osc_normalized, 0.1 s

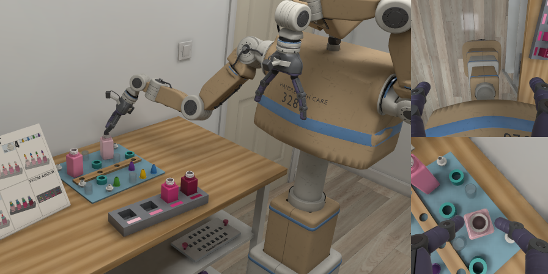R 271 -780 141, 41 -35 -84, -65 -76 0, 39, tips 0 -28 146, 0 28 147. L 284 19 509, 0 0 -100, 0 -100 0, 126, tips 0 75 146, 0 -74 147. Base. Camera 1284 671 973, -67 -60 -44, -69 72 7

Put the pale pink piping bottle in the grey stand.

[0.000, -0.001, -0.022, 0.000, 0.000, 0.000, 0.38, 0.000, 0.000, 0.000, 0.000, 0.000, 0.000, -0.003, 0.001, 0.000, 0.000, 0.000, 0.000, -1.00, 0.000, 0.000, 0.000, 0.000, 0.000, 0.000, -0.002, 0.000, 0.000]
